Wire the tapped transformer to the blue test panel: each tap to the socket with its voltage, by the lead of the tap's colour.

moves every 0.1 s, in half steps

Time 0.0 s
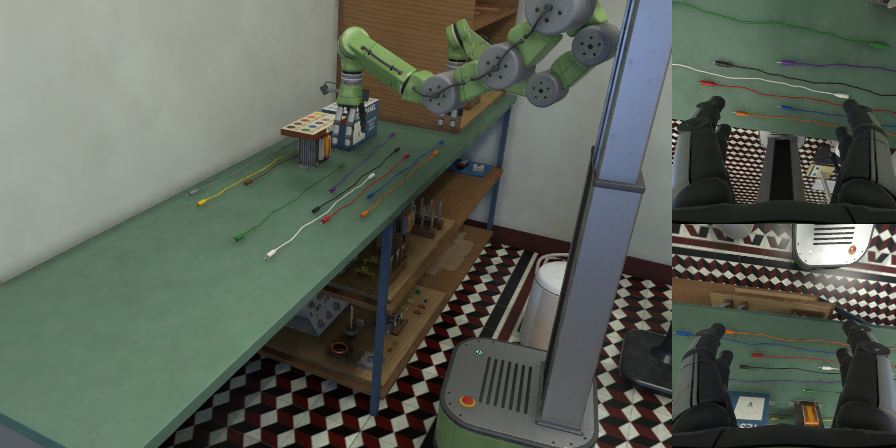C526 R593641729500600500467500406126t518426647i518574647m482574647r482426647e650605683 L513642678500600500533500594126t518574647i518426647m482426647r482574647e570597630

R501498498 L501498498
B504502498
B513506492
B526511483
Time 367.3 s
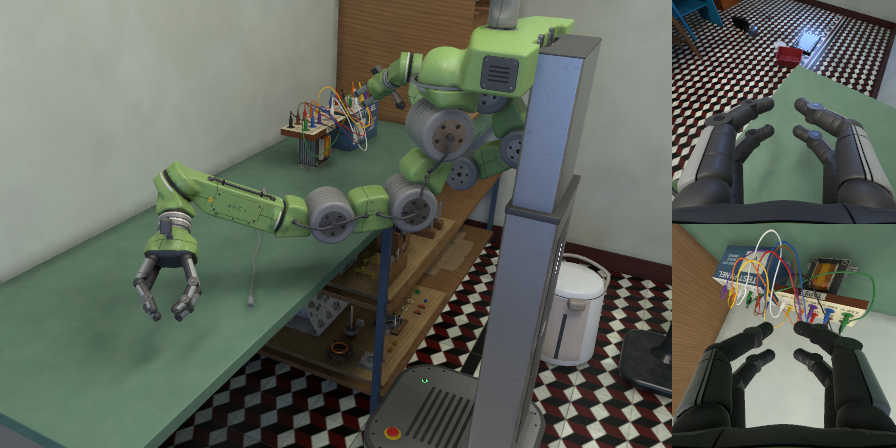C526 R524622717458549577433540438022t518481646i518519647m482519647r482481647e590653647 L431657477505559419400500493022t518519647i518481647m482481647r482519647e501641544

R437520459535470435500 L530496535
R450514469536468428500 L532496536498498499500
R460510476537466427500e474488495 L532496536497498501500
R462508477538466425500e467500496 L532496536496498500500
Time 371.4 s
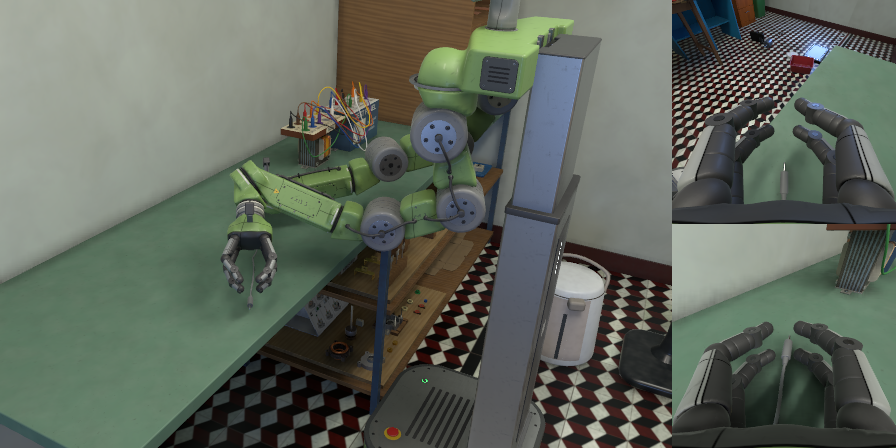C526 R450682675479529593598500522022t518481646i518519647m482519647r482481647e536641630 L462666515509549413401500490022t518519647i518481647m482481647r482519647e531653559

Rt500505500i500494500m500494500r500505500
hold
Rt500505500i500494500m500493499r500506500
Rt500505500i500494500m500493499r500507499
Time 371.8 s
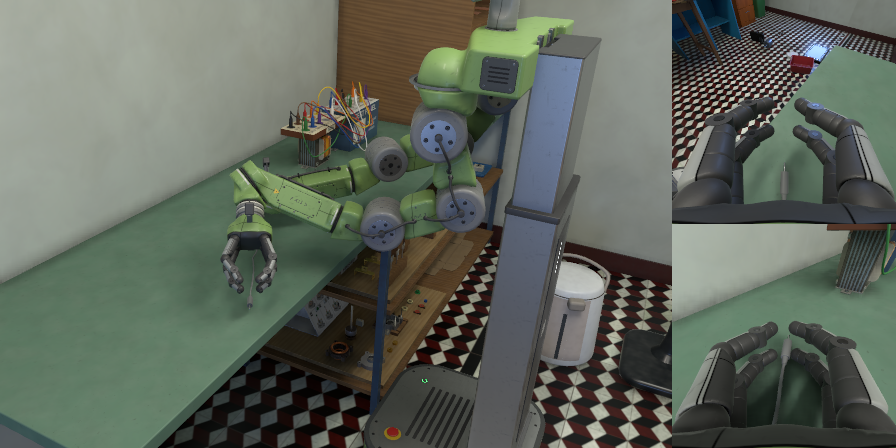C526 R450682674479529593598500522010t518487646i518513647m482515647r482484647e536641630 L462666515509549413401500490022t518519647i518481647m482481647r482519647e531653559

Rt500505500i500494500m500493499r500507499
Rt500505500i500494500m500494500r500507499
Rt500505500i500494499m500499499r500502499
R505504502t500505500m500500499r500502499
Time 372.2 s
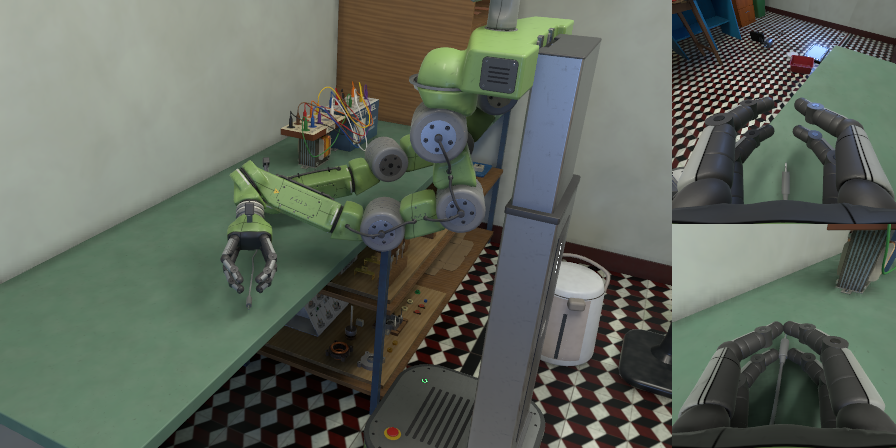C526 R450682674479529593598500522000t518493647i518507647m482511647r482486648e536641630 L462666515509549413401500490022t518519647i518481647m482481647r482519647e531653559

Rt500501499i500497498m500495498r500506498
Rt500502498i500494497m500492497r500509497
Rt500501499i500496498m500493499r500508498
R505502502t500499500i500501500m500497500r500506499
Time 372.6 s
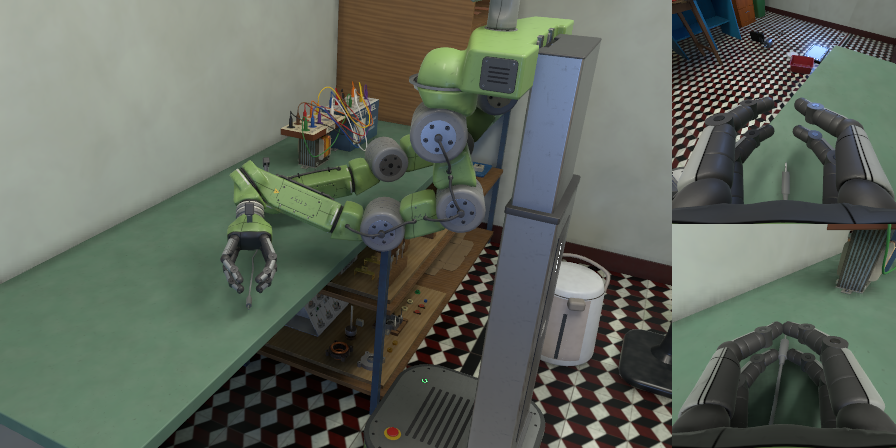C526 R450682674479529593598500522000t518492646i518506646m482510647r482486647e536641630 L462666515509549413401500490022t518519647i518481647m482481647r482519647e531653559

R506488501497502501500t500498500i500504500m500499500r500505499
R504472500496504505500t500498500
R504462495489510510500r500505498
R506464492485516515500r500506498
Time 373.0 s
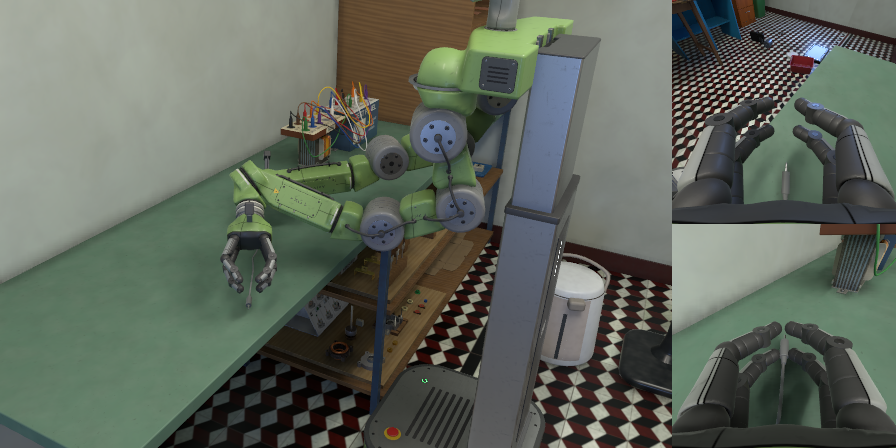C526 R451677674482534592598506517003t518490646i518509646m482512648r482487647e537640630 L462666515509549413401500490022t518519647i518481647m482481647r482519647e531653559

R507466490481522518500m500497498
R507468490478524519500m500496498r500506498 L503500503
R507470490476526520500r500506498 L500510524490506502500
R509472491477526523500m500494497r500506498 L498522545479512502500
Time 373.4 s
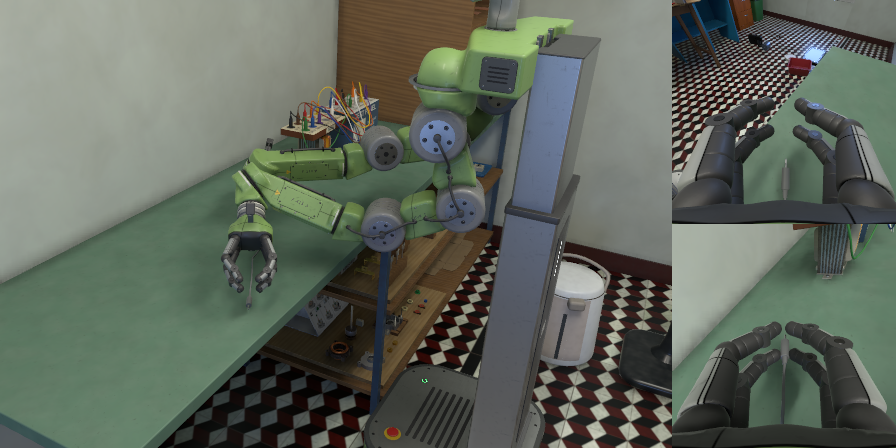C526 R452671671492546589598521498003t518490646i518510646m482513647r482488647e533634630 L462667518506545411400499492022t518519647i518481647m482481647r482519647e531653559

R509472491477524523500r500507498 L495528557478510499500
R509470489477524523500m500493497 L493526560481502498500
R508470488476524520500m500493498 L492526562484494497500
R508472488478524519500m500492497r500507497 L494526558486492498500
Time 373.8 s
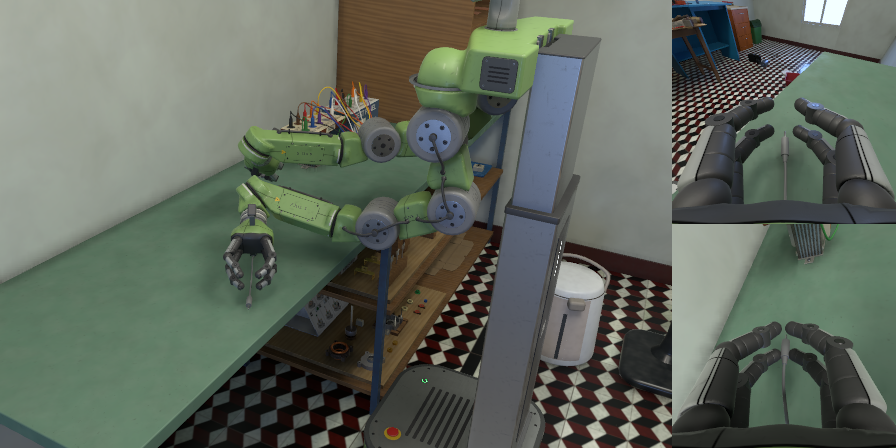C526 R453666668499559581591534477003t518490646i518510646m482513647r482489647e531629631 L460673531507532405400500493022t518519647i518481647m482481647r482519647e530655564

R505484493485516513500m500491497r500508497 L497514536492494499500
L501504513
Rm500490497
Rr500508497
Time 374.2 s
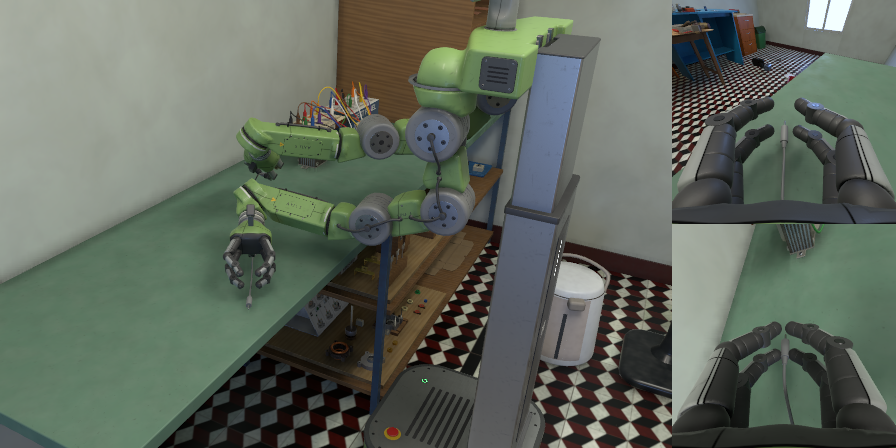C526 R453665668500563578588537471003t518490646i518510646m482512647r482489647e530627631 L459674534509530405400500491022t518519647i518481647m482481647r482519647e526653566

Rm500489497r500509497
Rm500489496
R504500502
R507500505m500489495r500510496
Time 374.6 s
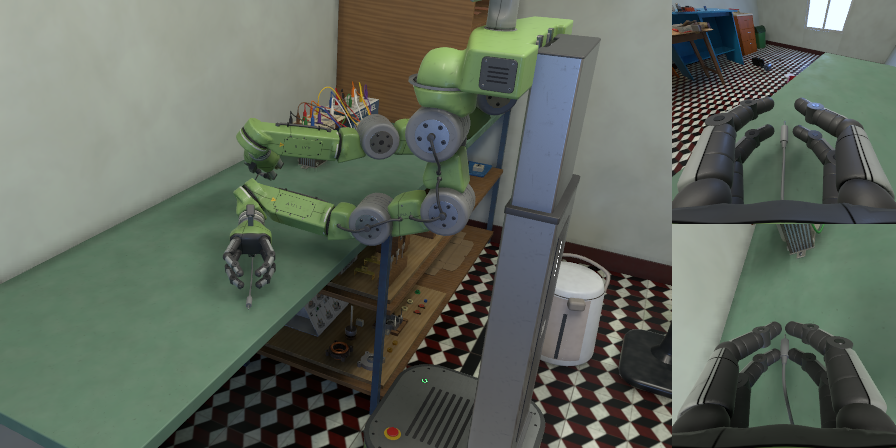C526 R454665668500562578588536471003t518490646i518510646m482512647r482488648e530627631 L459674534509530405400500491022t518519647i518481647m482481647r482519647e526653566

R507500505m500488495
Rr500511495
Rm500488495
Rr500512495
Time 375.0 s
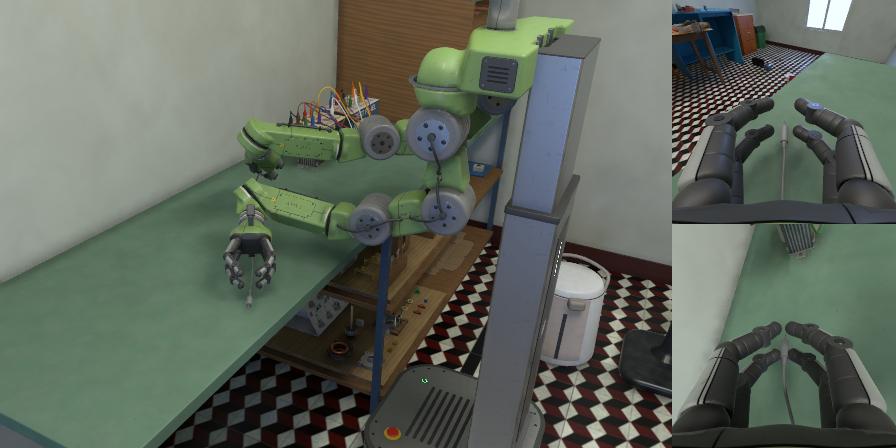C526 R454665668500562578588536471003t518490646i518510646m482511647r482488647e530627632 L459674534509530405400500491022t518519647i518481647m482481647r482519647e526653566

Rm500487495
L502508496
Rr500513495 L501530487
Rm500486494 L500542485
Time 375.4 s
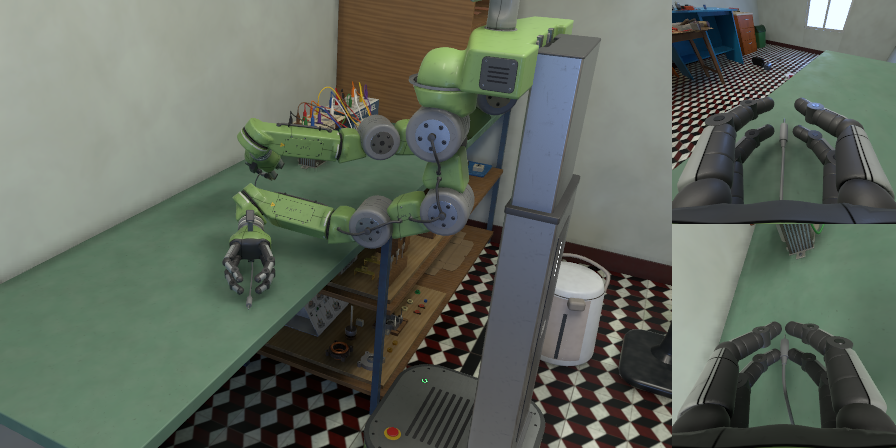C526 R454665668500562578588536471003t518490646i518510646m482511647r482489647e530627632 L459678532509530405400500491022t518519647i518481647m482481647r482519647e526655566

L502540490500502500500
Rr500514494 L502526496
hold
Rm500485493 L504508500t500497500i500503500m500503500r500498500
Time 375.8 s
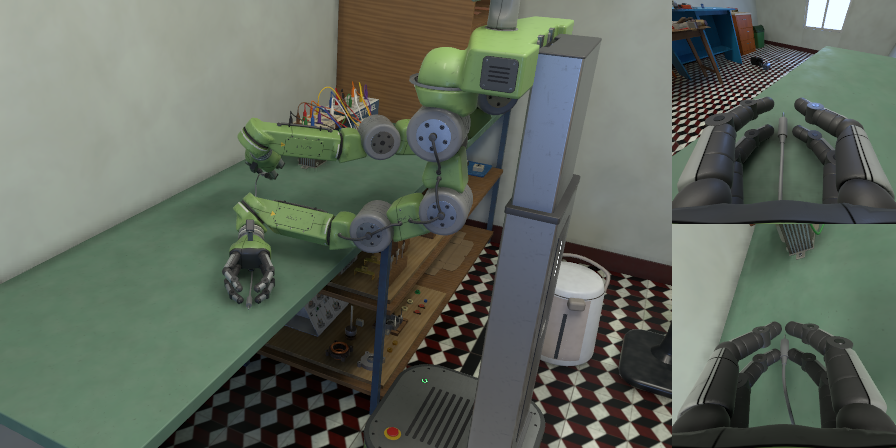C526 R454665669500562578588537471003t518490646i518510646m482511647r482489647e530627631 L459682531508529405400500492021t518519647i518481647m482481646r482519646e527658565

Lt500495500i500505500m500505500r500495500
Rr500515493 Lt500495500i500505500
Rm500485493 Lt500495500i500506500m500506500r500495500
Lt500495500i500506500r500494500
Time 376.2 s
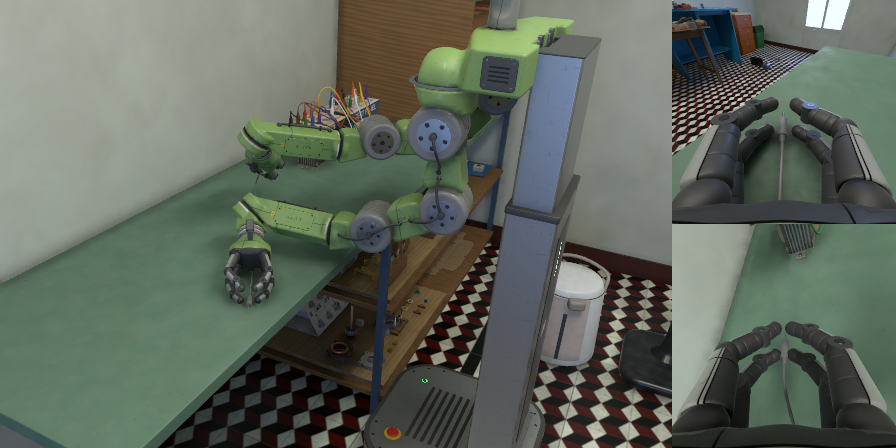C526 R454665669500563578588536471003t518490646i518510646m482511647r482489647e530627632 L459682531508529405400500492010t518513647i518487647m482481648r482518647e526658565

Rm500484493r500516493 Lt500495500i500506500m500507499r500493499
Lt500495500i500506500m500508499r500492499
Lt500495500i500506500m500508499r500492499
Lt500495500i500505500m500508499r500492499
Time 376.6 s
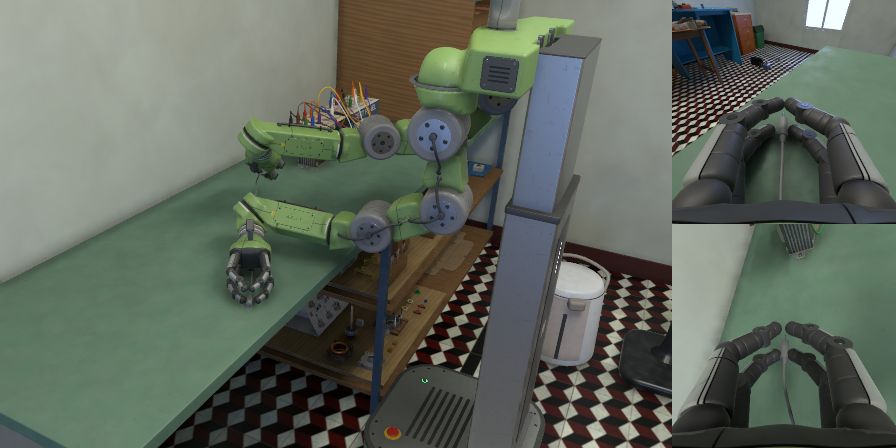C526 R454665669500563578588537471003t518490646i518510646m482511647r482489647e530627632 L459682531508529405400500492000t518507647i518493647m482482648r482512648e526658565

Rm500483492r500517493 Lm500509499r500493499
Lt500503499i500497499m500509498r500498499
Lm500510498r500499499
Rr500518492 Lt500503499i500498499m500511497
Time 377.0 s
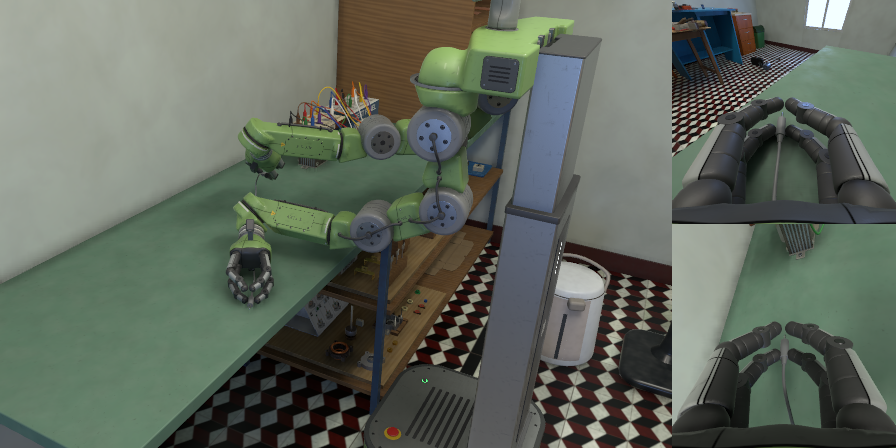C526 R454665669500563578588537471003t518490646i518510646m482511647r482489647e530627632 L459682531508529405400501492001t518509646i518491647m482483648r482510647e526658565

Rm500482492 Lm500513497
R504498500 L503506499m500514496
R531492505498504510500r500519492 L501498503501502503500m500515496
R562484512496506520500 L500484511503504503500m500515495r500499499
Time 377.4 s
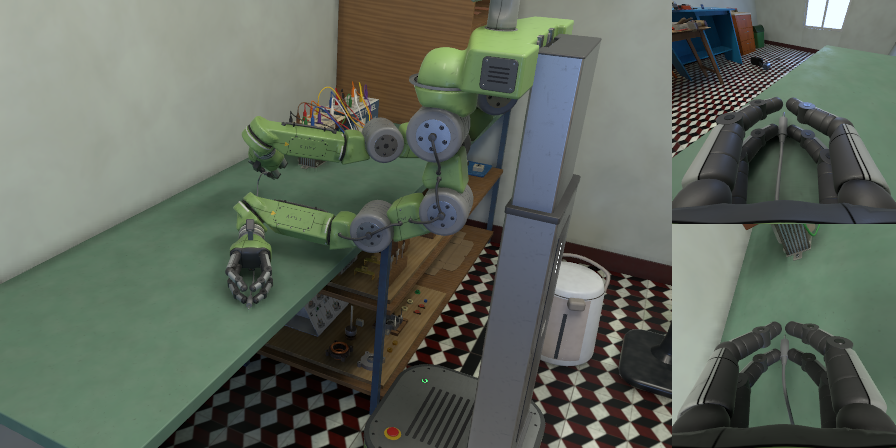C526 R458664669498563577586540469003t518490646i518510646m482511647r482489647e533629632 L459682531507530405400501492003t518509646i518491647m482488648r482512647e527658565

R588476519495510526500 L499472528506506507500m500514495
R604470522495512531500m500481491r500519491 L497464556509512510500m500512495r500495498
R611470525494514532500 L495466581511520514500r500493497
R611472525494514532500r500520491 L492468597515524515500r500491497
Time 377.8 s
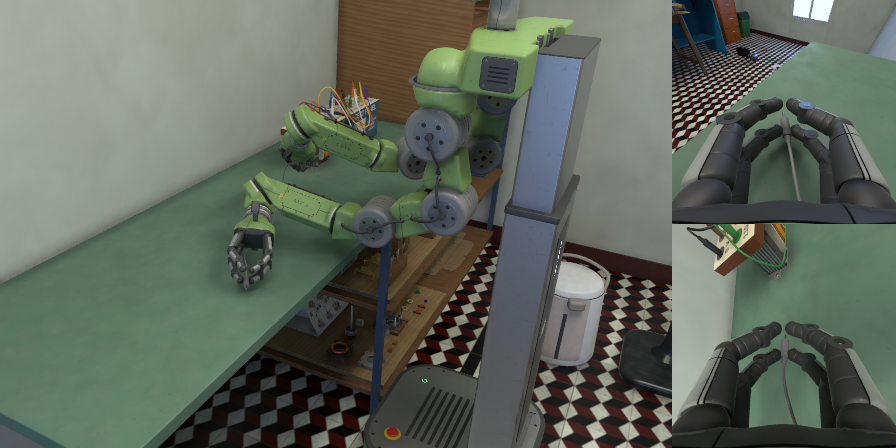C526 R478658673489565575573557461003t518490646i518510646m482511647r482489647e554642636 L457675544495536407400493503003t518509646i518491647m482492647r482516648e529655567

R610472523494514532500 L490472603517526516500m500509496r500490497
R608472522494514532500m500480490 L487474604517526516500m500508496r500489497
R588478519495512526500r500520490 L490478587513520515500r500488496
R548488510 L497488547508510508500r500487496
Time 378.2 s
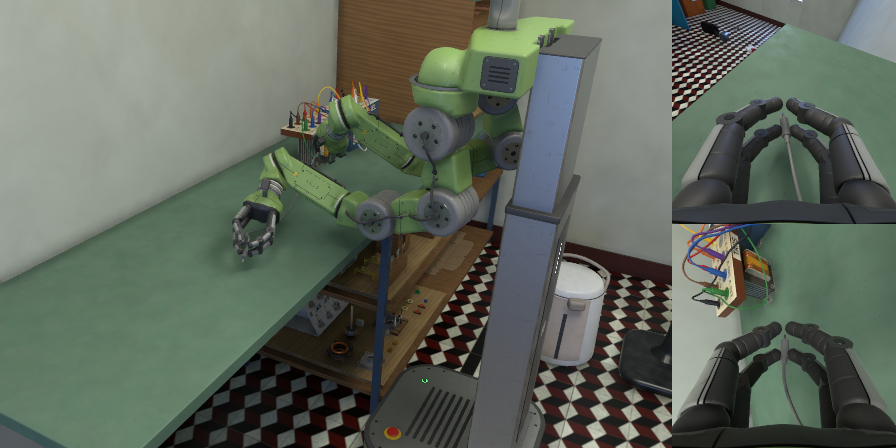C526 R497653677480565573556569454003t518490646i518510646m482511647r482489647e576649639 L454671564476544413403482517003t518509646i518491647m482491647r482514648e531654573

Rr500521490 Lr500486495
R501500498500502500500m500479490 Lr500486495
Lm500509495r500486494
Lr500486494
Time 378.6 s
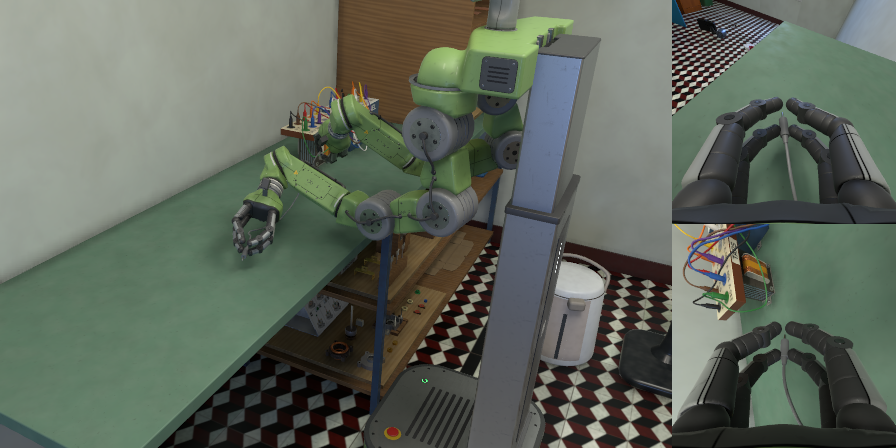C526 R497653677481565573556569453003t518490646i518510646m482511647r482489647e577649640 L454671564476545414403482518003t518509646i518491647m482489647r482512647e531654573

Lr500485494
Rr500521489
Rm500478489r500522489 L503496499
R503500499 Lm500512495r500486494
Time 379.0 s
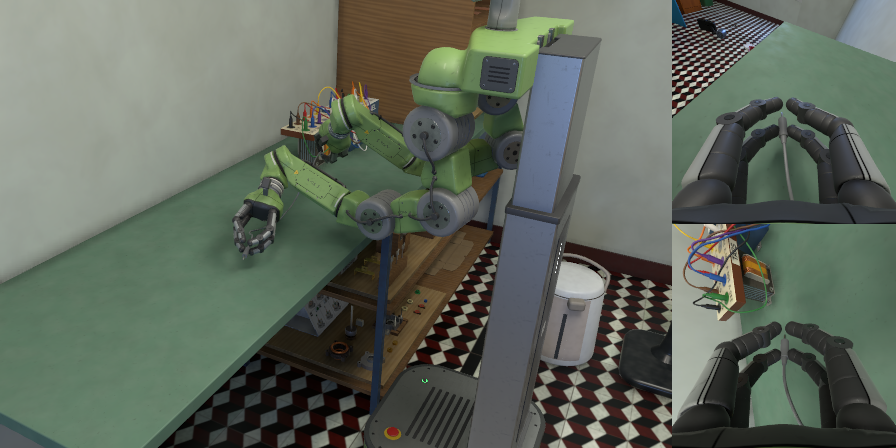C526 R498653677481565573556569453003t518490646i518510646m482511647r482489647e577649640 L454671564476545414403482518003t518509646i518491647m482488647r482511647e531654573

R503500499 Lr500486494
Lm500513495
Rm500477489 Lr500485494
R506498501 L502498505501502503500m500514495
R541490507497504512500 L496490538506510507500
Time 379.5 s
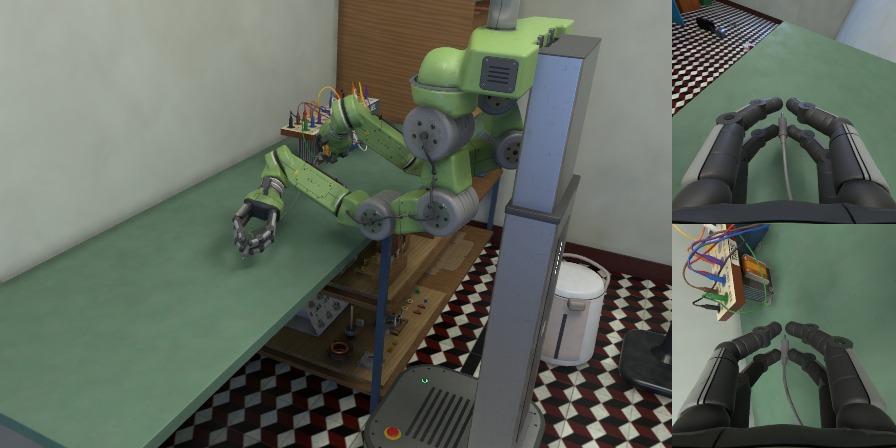C526 R499653677481565573555569453003t518490646i518510646m482511647r482489647e577649640 L454671565475545414404481519003t518509646i518491647m482488647r482510647e531654573

R580480516495510526500r500523488 L492480577512520512500m500515495
R604472522494512532500m500477488 L490472603517524516500m500516494
R609472524494512534500m500476488 L490472607516526518500
R607474521494514534500 L486474605516526518500m500517493r500485493
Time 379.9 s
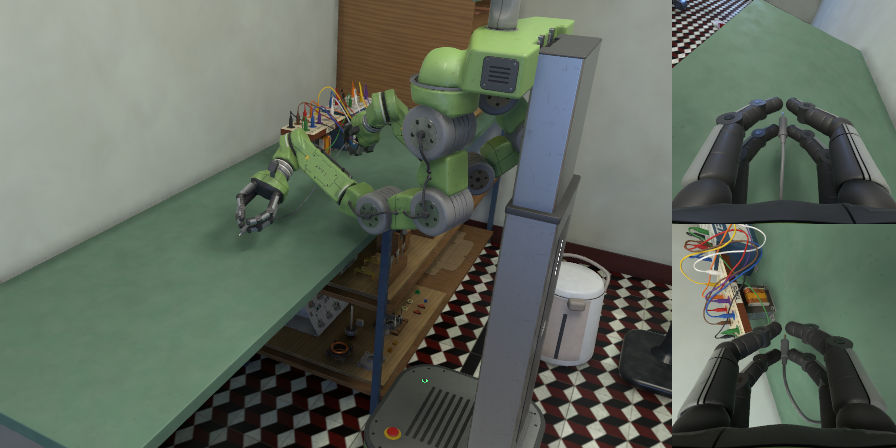C526 R519648682471563572534577446003t518490646i518510646m482511647r482489647e596654642 L451665586455549425411468532003t518509646i518491647m482488647r482511647e531654579

R599476520493514530500 L487478599517526516500
R567484512496510520500 L491484566513518510500r500484493
R529492504r500524488 Lm500518493
Rm500475487 Lm500518492
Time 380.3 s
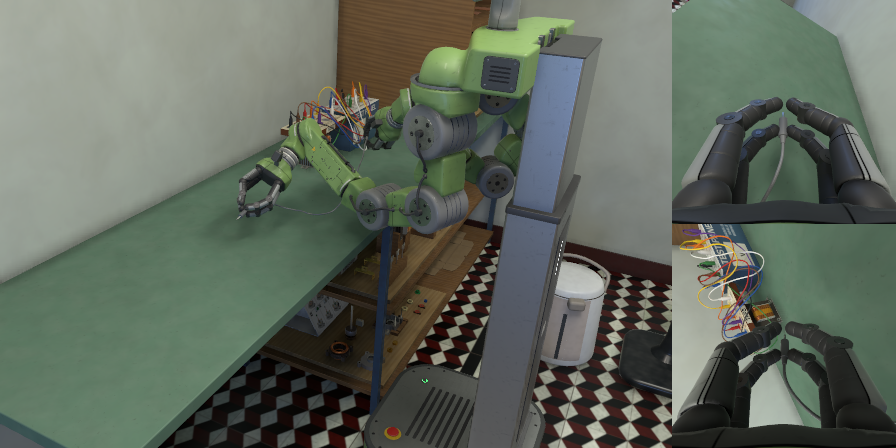C526 R530645684467561572522579443003t518490646i518510646m482511647r482489647e609657643 L449663598445551434417460538003t518509646i518491647m482488648r482511647e531654583

hold
Lm500519492
Rr500524487 Lm500519491r500483492
hold
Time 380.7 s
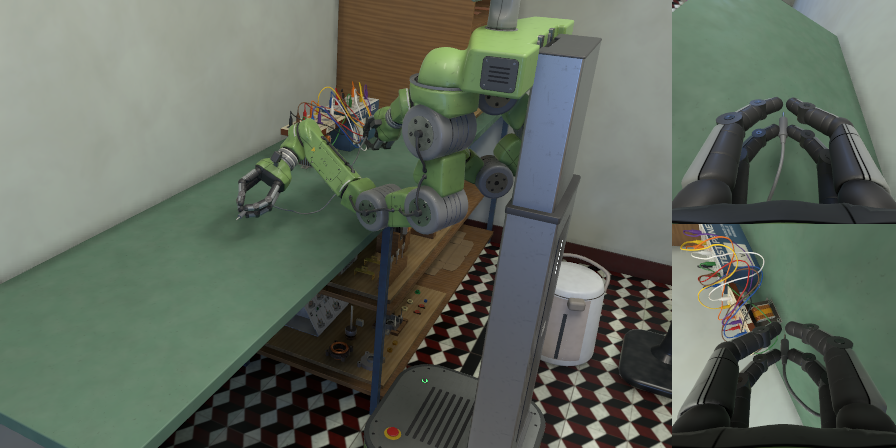C526 R530645684467561572522579443003t518490646i518510646m482511647r482489647e609656643 L449663597445551434417460538003t518509646i518491647m482488647r482511647e531654583

R501500498m500474487 L501500498
Rr500525487 Lm500520490
hold
Rm500474486
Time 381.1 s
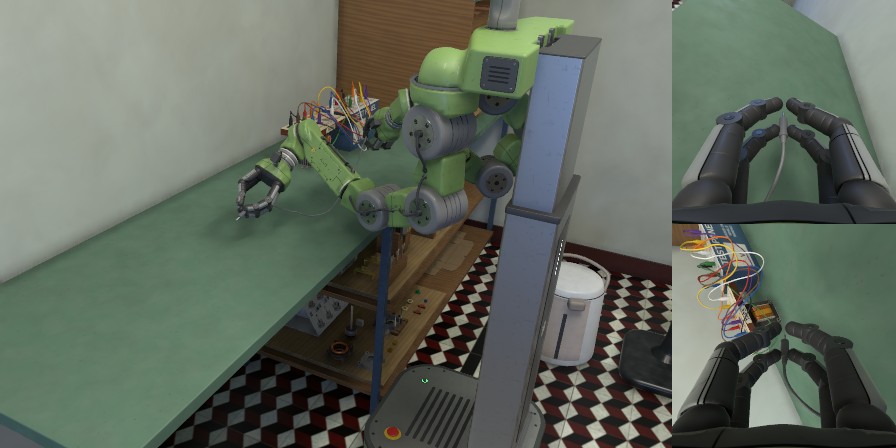C526 R530645684467561572522579443003t518490646i518510646m482511647r482489647e609657643 L449663597445551434417460538003t518509646i518491647m482489647r482511647e531654583

Lm500520490
Rm500473486 Lr500482491 B500499500
Lm500521490 B500493500
Lr500481491 B500480500
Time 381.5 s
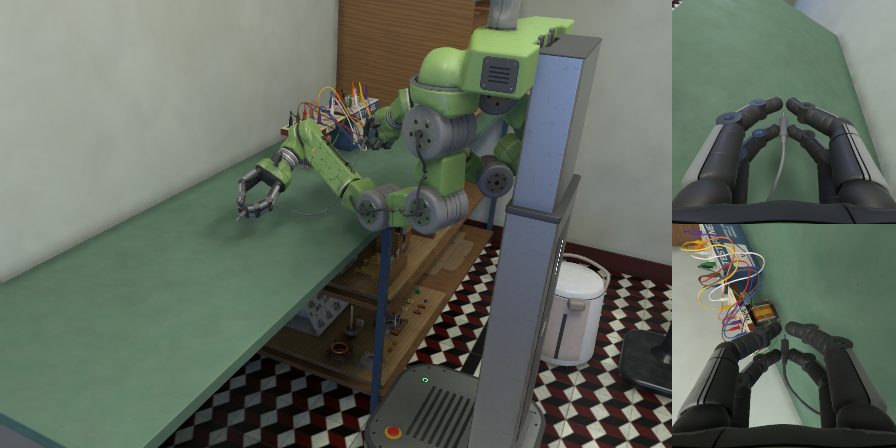C526 R530645684468561572522579443003t518490646i518510646m482511647r482489647e609657644 L449664598445552434416460538003t518509646i518491647m482489647r482511647e531654584

B500464500
Rr500526486 Lm500521489 B500453500
Rm500472485 B500450500
Lm500522489r500480491 B500455500
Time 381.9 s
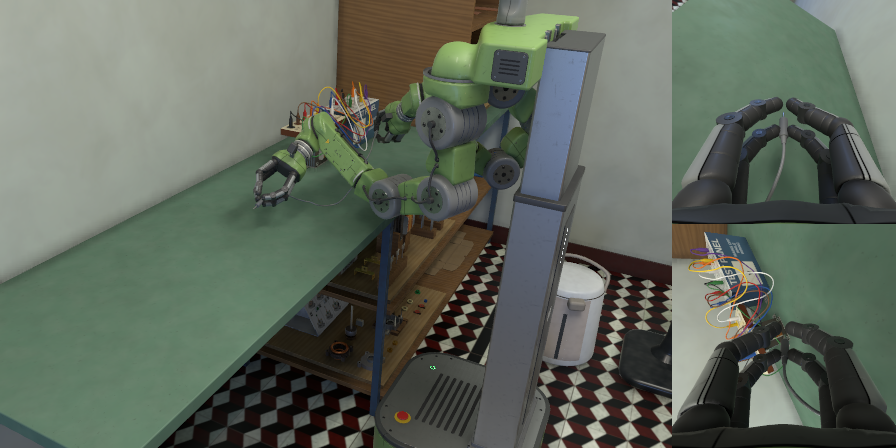C526 R540646703467561572521579442003t518490646i518510646m482511647r482489647e617657659 L459663617445551434417460538003t518509646i518491647m482489647r482511647e539654599

B500467500
B500484500
hold
Lm500522489r500479490 B500501500
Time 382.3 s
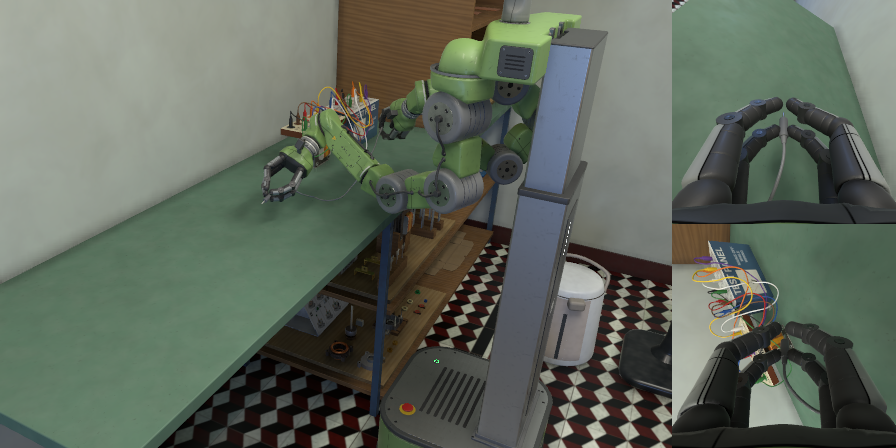C526 R542646707467561572522579443003t518490646i518510646m482511647r482489647e621656667 L461663621445551434417460538003t518509646i518491647m482489647r482511647e544654607

B500499500
Rm500471484r500527486 Lm500523489 B500497500
B500495500
Lm500523488r500478490 B500493500
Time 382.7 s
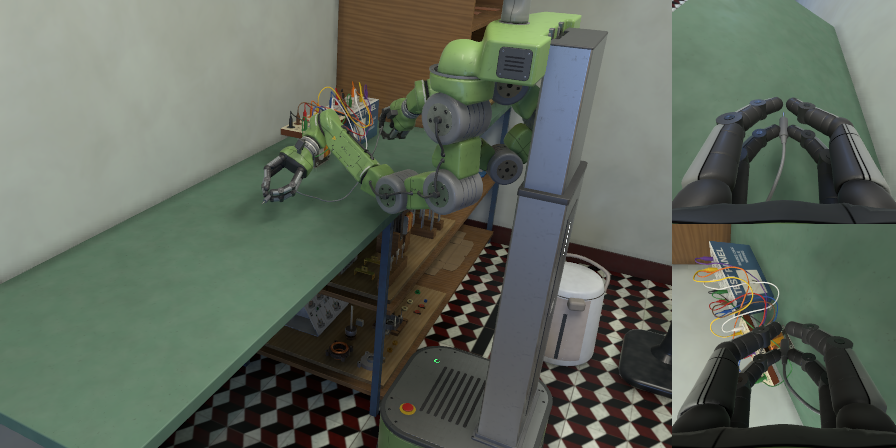C526 R543645709467561572522579443003t518490646i518510646m482511647r482489647e622657668 L462663623445551434417460538003t518509646i518491647m482489647r482511647e544654608

B500493500
Lr500478489 B500493500
Rr500527485 B500492500
Lm500524488r500477489 B500491500
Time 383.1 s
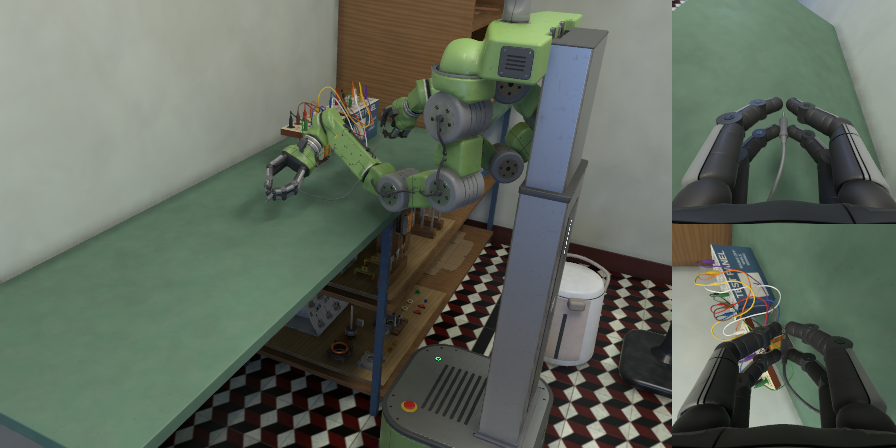C526 R544645711467561572522579443003t518490646i518510646m482511647r482489647e623657671 L463663625445551434417460538003t518509646i518491647m482489647r482511647e545654610

Rm500470483r500528485 B500491500
B500490500
B500489500
R501498498 Lr500476489 B500489500
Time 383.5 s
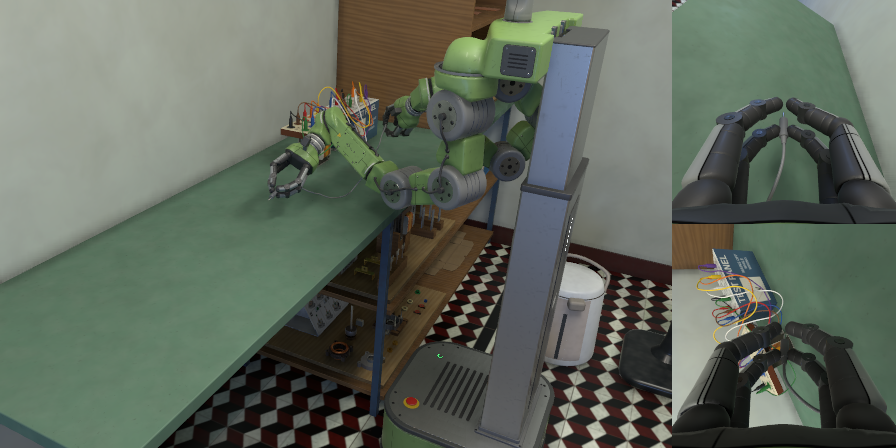C526 R546645715467561572522579443003t518490646i518510646m482511647r482489647e625657674 L465663629445551434417460538003t518509646i518491647m482489647r482511647e547654614

Lm500525487 B500489500
Lr500476488 B500489500
B500489500
B500489500
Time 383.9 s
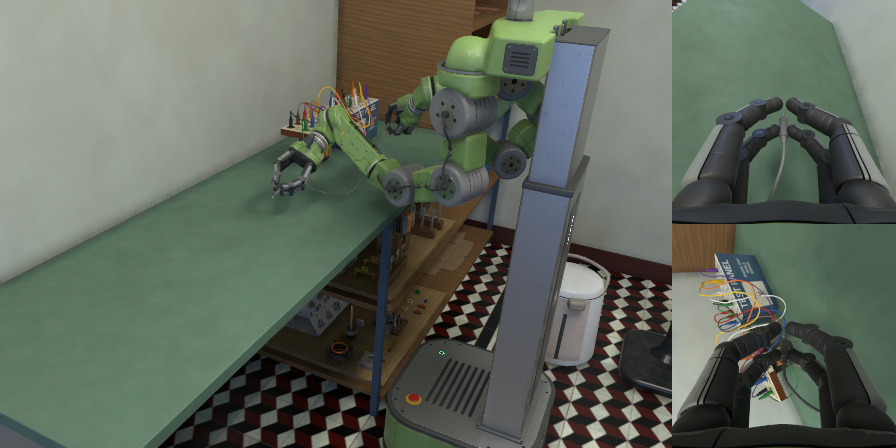C526 R548645719467561572522579443003t518490646i518510646m482511647r482489647e627656679 L468663633445551434417460538003t518509646i518491647m482489647r482511647e549654618

Rm500469482r500529484 B500489500
Lr500475488 B500489500
Lm500526486r500475487 B500490500
B500490500
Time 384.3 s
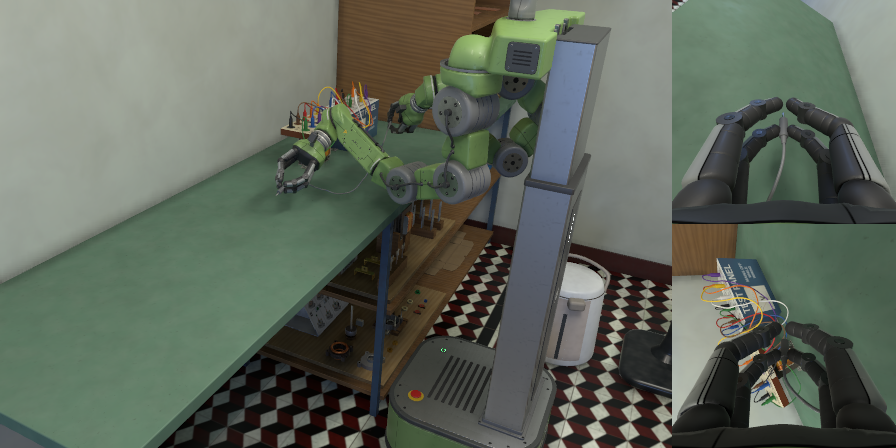C526 R551645723467561572522579443003t518490646i518510646m482511647r482489647e629656683 L470663637445551434417460538003t518509646i518491647m482489647r482511647e552654622

B500491500
B500492500
B500493500
Lr500474487 B500493500
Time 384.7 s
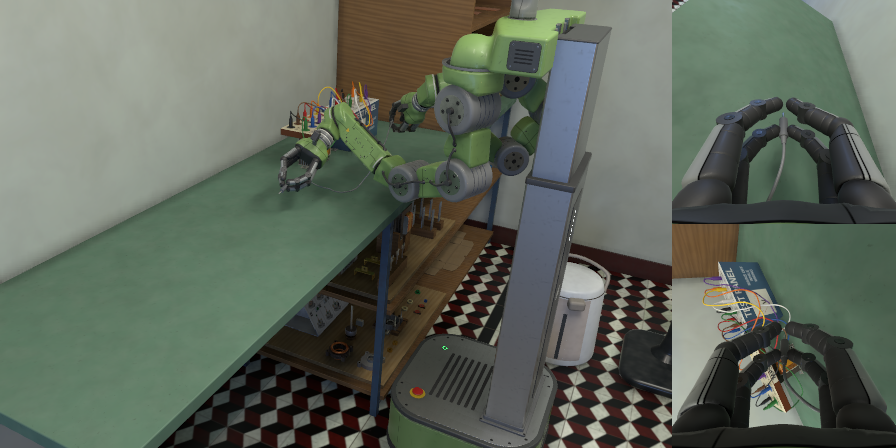C526 R552645726467561572522579443003t518490646i518510646m482511647r482489647e631657686 L471663640445551434417460538003t518509646i518491647m482489647r482511647e553654625

Rm500468481r500530483 Lm500527486 B500494500
Lr500474486 B500495500
B500496500
Lm500527485 B500497500
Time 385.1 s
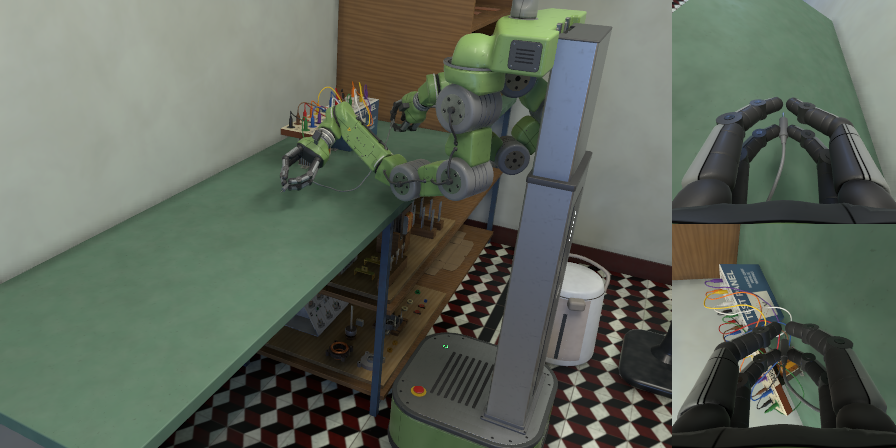C526 R553645728467561572522579443003t518490646i518510646m482511647r482489647e632657688 L472663642445551434417460538003t518509646i518491647m482489647r482511647e554654627

hold
B500499500
Lm500528485r500473486
B500498500
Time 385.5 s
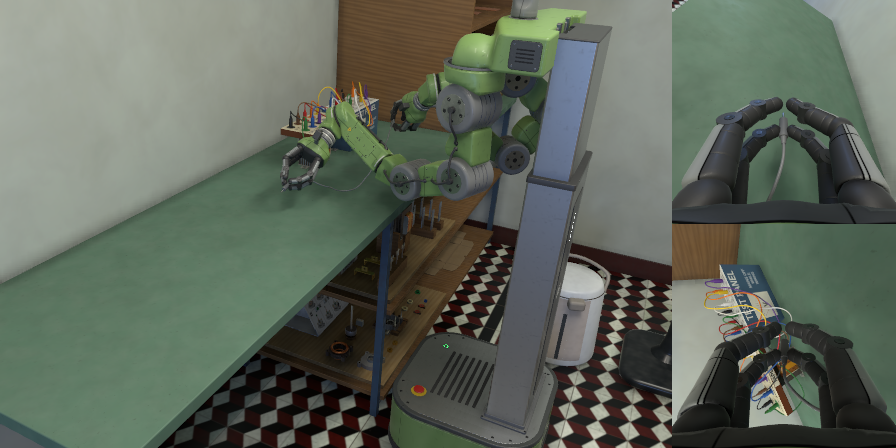C526 R553645728467561572522579443003t518490646i518510646m482511647r482489647e632657688 L472663642445551434417460538003t518509646i518491647m482489647r482511647e554654628

Rm500467481r500531483 Lr500473485 B500498500
B500497500
B500496500
Rm500467480r500531482 Lm500529484 B500495500
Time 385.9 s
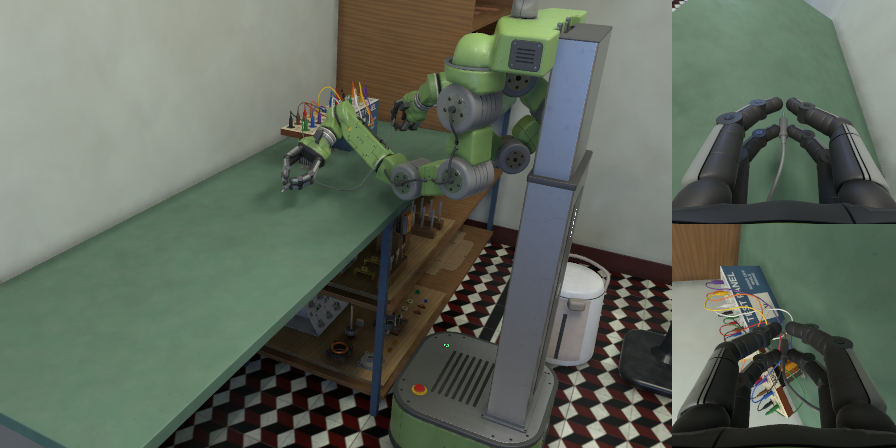C526 R554645730467561572522579443003t518490646i518510646m482510647r482489647e633656689 L473663643445551434417460538003t518509646i518491647m482489647r482511647e555654629

B500495500
Lr500472485 B500495500
Rr500532482 B500495500
B500495500
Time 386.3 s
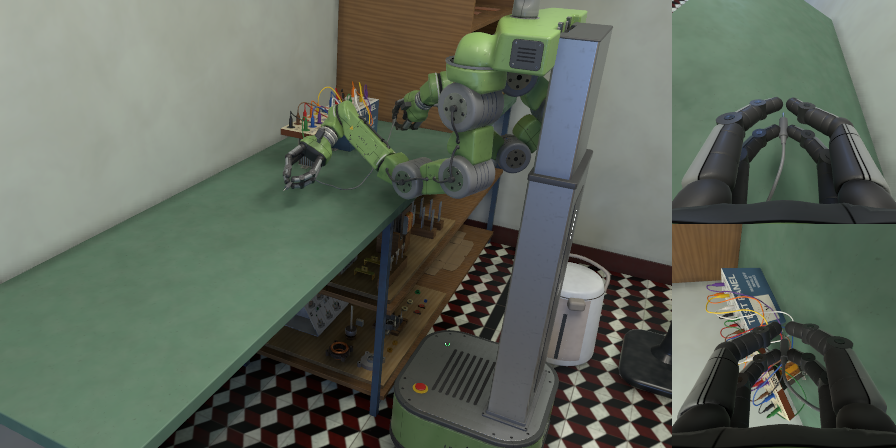C526 R555645732467561572522579443003t518490646i518510646m482510647r482489647e634657691 L474663645445551434417460538003t518509646i518491647m482489647r482511647e556654631

B500495500
Rr500532481 Lr500472484 B500496500
Lm500530483 B500497500
B500498500
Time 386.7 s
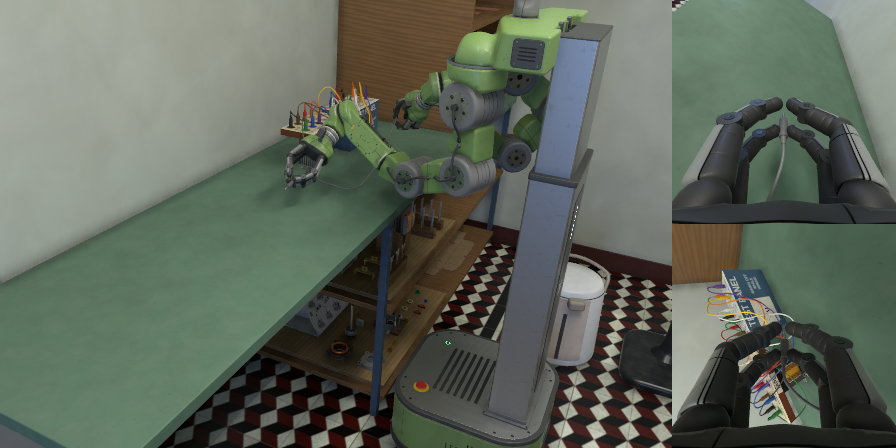C526 R556645733467561572522579443003t518490646i518510646m482510647r482489647e635657693 L475663647445551434417460538003t518509646i518491647m482489647r482511647e557654632

hold
Rr500533481
Lr500471484
Rm500467479
Rr500533480 Lm500531483
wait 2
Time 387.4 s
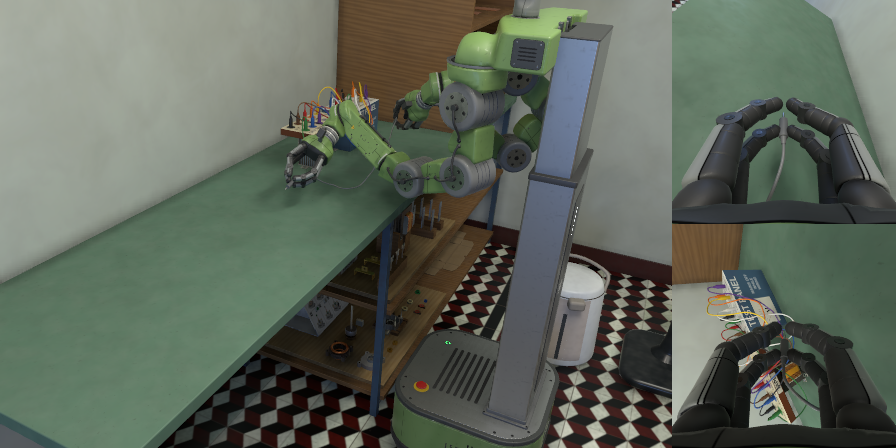C526 R556645733467561572522579443003t518490646i518510646m482510647r482489647e635656693 L475663647445551434417460538003t518509646i518491647m482489647r482511647e557654632

L516462518512496499500m500531482
L529428537523492497500
L532422547530496502500r500470483
Rr500534479 L528442545531500505500
